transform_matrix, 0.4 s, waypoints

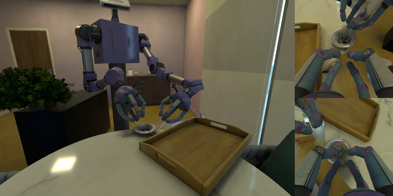R 564 -240 831, 65 4 -76, -24 -94 -26, 34, tips 0 -27 179, 26 0 179, 0 26 179, -27 0 178. L 628 -98 806, -21 -79 -57, -79 -21 58, 30, tips 0 25 179, 25 0 179, 0 -25 179, -25 0 179. Camera 1083 -641 1081, -72 66 -23, 68 73 -3
right matrix: 0.720 -0.242 0.650 0.564 -0.350 -0.936 0.040 -0.240 0.599 -0.256 -0.759 0.831; gripper: 0.034; thumb: 0.000 -0.027 0.179; index: 0.026 0.000 0.179; middle: 0.000 0.026 0.179; ring: -0.027 0.000 0.178
left matrix: 0.580 -0.787 -0.212 0.628 -0.571 -0.207 -0.795 -0.098 0.581 0.582 -0.569 0.806; gripper: 0.030; thumb: 0.000 0.025 0.179; index: 0.025 0.000 0.179; middle: 0.000 -0.025 0.179; ring: -0.025 0.000 0.179

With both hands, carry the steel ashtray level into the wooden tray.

right matrix: 0.533 -0.415 0.737 0.521 -0.638 -0.770 0.028 -0.242 0.555 -0.485 -0.675 0.822; index: 0.027 0.000 0.179; middle: 0.000 0.027 0.179; ring: -0.027 0.000 0.179
left matrix: 0.579 -0.788 -0.210 0.621 -0.571 -0.209 -0.794 -0.130 0.581 0.580 -0.571 0.798
